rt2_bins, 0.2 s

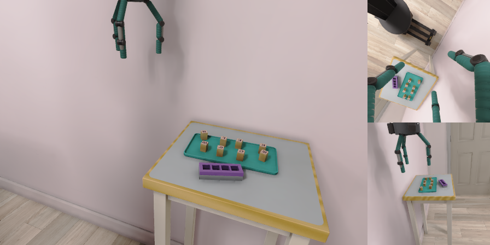R 587 74 249, 0 0 -100, 0 100 0, 128. Base. Camera 159 -471 361, 70 57 -43, 65 -76 4

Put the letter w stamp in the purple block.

0 128 128 128 128 128 128 0 150 136 103
